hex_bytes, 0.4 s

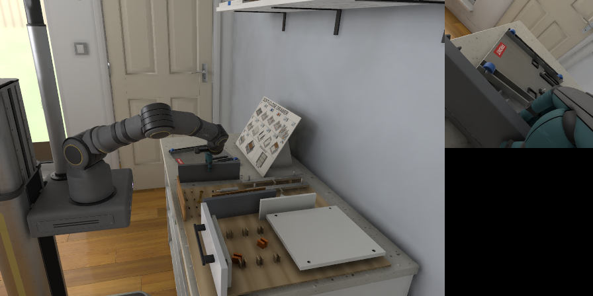R -44 569 1188, -1 100 2, -18 -2 98, 11, tips 13 27 104, 17 51 105, 4 51 105. Base. Camera 627, 1 37 93, 100 -2 0

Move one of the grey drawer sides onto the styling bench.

800800800800800800EC87ED71684F80C89783980E84781C800800800
